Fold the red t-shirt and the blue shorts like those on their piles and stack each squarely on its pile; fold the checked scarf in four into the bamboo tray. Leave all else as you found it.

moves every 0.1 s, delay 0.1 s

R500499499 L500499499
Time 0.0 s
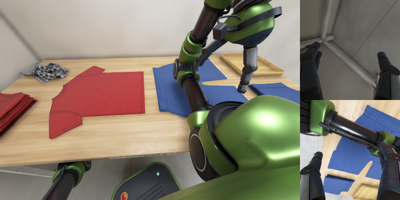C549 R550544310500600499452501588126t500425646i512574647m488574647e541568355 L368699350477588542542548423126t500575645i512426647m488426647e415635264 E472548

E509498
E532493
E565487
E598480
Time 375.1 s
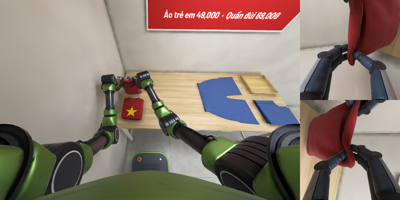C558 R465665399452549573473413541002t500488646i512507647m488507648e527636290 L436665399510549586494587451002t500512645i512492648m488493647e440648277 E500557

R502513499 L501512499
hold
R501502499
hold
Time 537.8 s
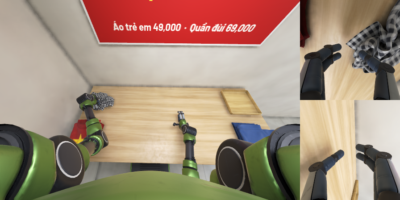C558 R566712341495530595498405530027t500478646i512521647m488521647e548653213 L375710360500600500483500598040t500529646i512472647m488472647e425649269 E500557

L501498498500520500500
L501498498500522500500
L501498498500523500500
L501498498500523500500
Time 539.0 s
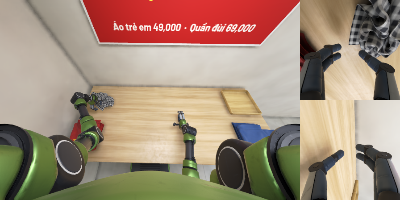C558 R566712341495530595498405530027t500478646i512521647m488521647e549653213 L376709359500600500553500585040t500529646i512472647m488472647e418645274 E500557

L501497498500523500500
L501498498500522500500
L501498499500520500500
L501498499500516499500
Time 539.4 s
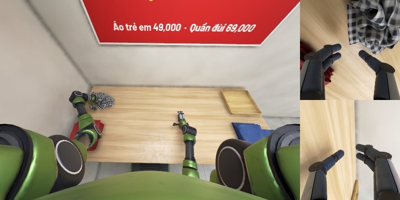C558 R566712341495530595498405530027t500478646i512521647m488521647e549653213 L375708358499600500572500569040t500529646i512472647m488472647e415643277 E500557

L501498499500512499500
L501498499
hold
hold
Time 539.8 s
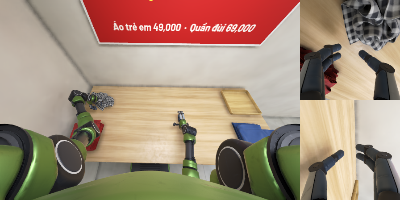C558 R566712341495530595498405530027t500478646i512521647m488521647e549653213 L376708358500600500580500560040t500529646i512472647m488472647e413641279 E500557

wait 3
L501499499
L502498499
hold
hold
L501499499
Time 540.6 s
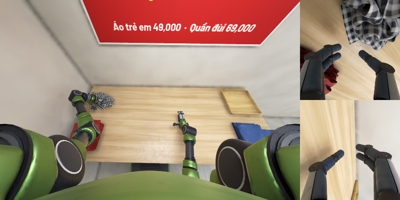C558 R566712341495530595498405530027t500478646i512521647m488521647e549653213 L376708358500600500581499559040t500529646i512472647m488472647e413641279 E500557

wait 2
L501499499
L502499499 B500501500
L503499499 B500502500
L505499499 B500503500
L506499499 B500504500
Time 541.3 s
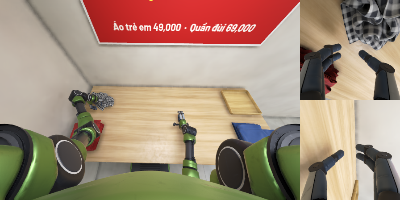C558 R566712341495530595498405530027t500478646i512521647m488521647e548653213 L376708358500600500581500559040t500529646i512472647m488472647e413641279 E500557

L507499499 B500506500
L509499499 B500507500
L510499499 B500507500
L511499499 B500508500
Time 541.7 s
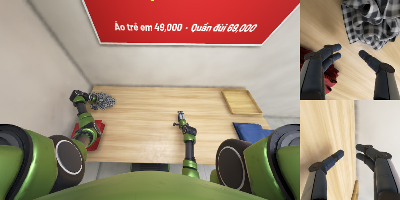C558 R566712341495530595498405530027t500478646i512521647m488521647e548653213 L378708358500600500581500559040t500529646i512472647m488472647e415642278 E500557

L513499499 B500509501
L514500499 B500510501
L516500499 B500511500
L517499499 B501512500
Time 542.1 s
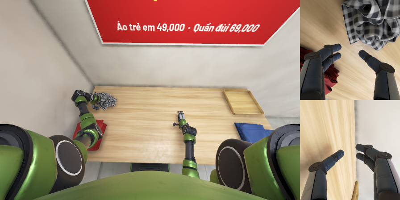C558 R566712341495530595498405530027t500478646i512521647m488521647e548653213 L382708358500600500581500559040t500529646i512472647m488472647e417644277 E500557

L518499499 B501513500
L519499499 B500514500
L520500499 B500514500
L521499499 B500514501
